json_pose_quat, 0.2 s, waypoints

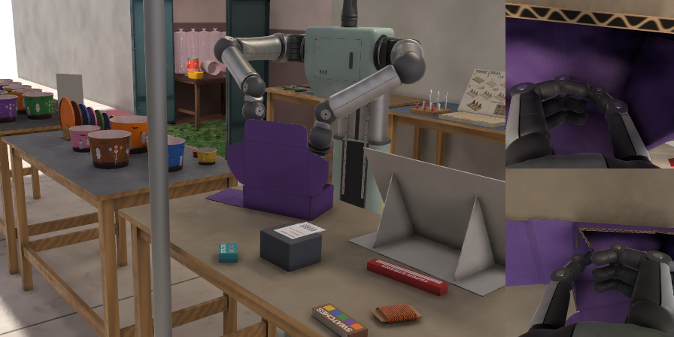R 549 -18 72, -6 19 -98, -27 94 20, 0, tips 0 0 145, 23 11 108, 0 12 108, -23 11 108. L 574 153 14, 19 -9 -98, -10 99 -11, 0, tips 0 -6 140, 23 -11 109, 0 -12 108, -23 -11 108. Base. Camera 2153 1112 625, -78 -58 -25, -60 80 1
{"right": {"position": [0.549, -0.018, 0.072], "rotation": [0.018, 0.137, -0.985, -0.100], "gripper": 0.000, "thumb": [0.000, 0.000, 0.145], "index": [0.023, 0.011, 0.108], "middle": [0.000, 0.012, 0.108], "ring": [-0.023, 0.011, 0.108]}, "left": {"position": [0.574, 0.153, 0.014], "rotation": [0.092, -0.053, 0.993, -0.053], "gripper": 0.000, "thumb": [0.000, -0.006, 0.140], "index": [0.023, -0.011, 0.109], "middle": [0.000, -0.012, 0.108], "ring": [-0.023, -0.011, 0.108]}, "base": [0.000, 0.000, 0.000]}

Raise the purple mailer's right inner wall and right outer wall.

{"right": {"position": [0.537, -0.001, 0.071], "rotation": [0.018, 0.136, -0.985, -0.101], "thumb": [0.000, -0.001, 0.145]}, "left": {"position": [0.572, 0.151, 0.004], "rotation": [0.089, -0.051, 0.993, -0.051], "thumb": [0.000, 0.002, 0.146], "middle": [0.000, -0.012, 0.109]}, "base": [0.000, 0.000, -0.001]}
